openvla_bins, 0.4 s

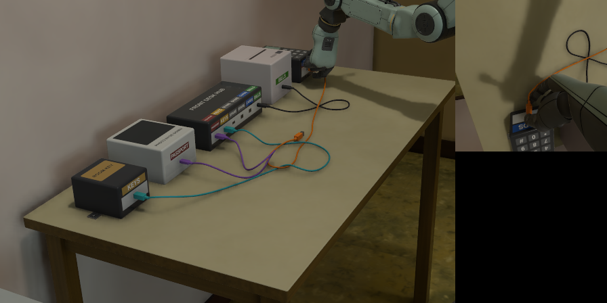R 265 -274 2345, -31 18 93, 2 98 -18, 4, tips 18 47 148, 28 92 152, 7 49 77, -13 45 71. Base. Camera 805, -5 -91 -42

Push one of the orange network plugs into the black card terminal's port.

137 132 125 93 122 153 2 137 122 131 127 129 127 128 128 128 128 128 128 128 128 128
